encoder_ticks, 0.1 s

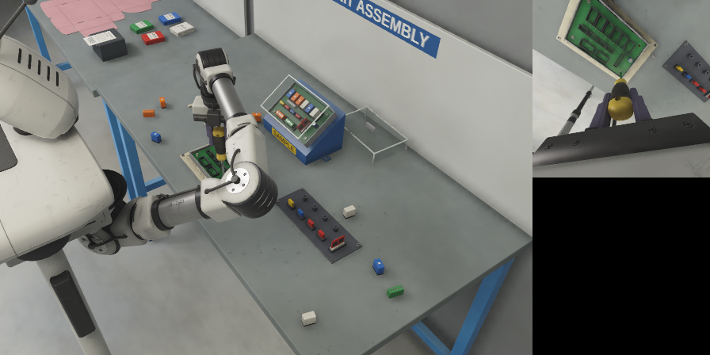R joints 49 113 -66 117 -58 100 27, 592 109 191, 0 -1 -100, 75 -66 1, 31. Torso joints 555. Base. Camera 111 -853 1044, 40 62 -68, 83 -55 -1
2603,3336,1299,3381,1386,3182,2357,31,555,0,0,2048

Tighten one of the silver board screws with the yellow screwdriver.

2606,3341,1296,3381,1390,3177,2382,22,555,0,0,2048
